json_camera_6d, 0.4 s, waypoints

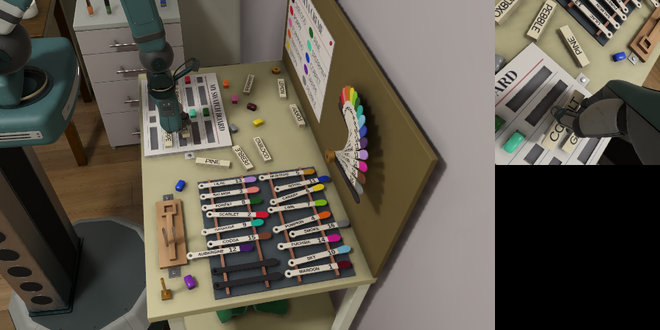R -193 -112 1147, -10 9 99, 11 99 -8, 0, tips 52 50 115, 21 46 119, 5 40 64. Base. Camera 1633, 2 -67 -75
{"arm": {"position": [-0.193, -0.112, 1.147], "rotation": [0.989, -0.102, 0.110, 0.111, 0.991, -0.075], "gripper": 0.000, "thumb": [0.052, 0.050, 0.115], "index": [0.021, 0.046, 0.119], "middle": [0.005, 0.040, 0.064]}, "base": [0.000, 0.000, 0.000]}

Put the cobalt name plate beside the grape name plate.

{"arm": {"position": [-0.197, -0.098, 1.159], "rotation": [0.995, -0.064, 0.081, 0.071, 0.994, -0.080], "gripper": 0.000, "thumb": [0.047, 0.052, 0.116], "index": [0.021, 0.046, 0.120], "middle": [0.005, 0.040, 0.064]}, "base": [0.000, 0.000, 0.000]}
